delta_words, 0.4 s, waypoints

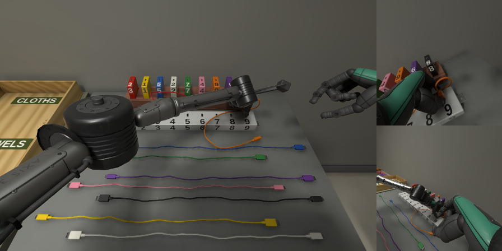R 305 284 300, -57 82 3, -34 -27 90, 14, tips 15 27 124, 15 67 125, 6 44 74, -10 40 66, -21 39 59. L 209 466 466, 28 96 3, -1 3 -100, 4, tips 15 -34 124, 16 -60 126, 7 -45 63, -10 -43 56, -22 -42 51. Base. Head 0 44. Camera 520, 0 76 65, 100 0 0

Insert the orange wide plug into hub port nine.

R right 1 down 1 away 2 tipaway 0 open 1t500500500i500500500m500500499r500500499l500500500 L down 11 away 1 tipaway 0 close 4t504466484i506534482m500500500r500500501l500500500 B500500500
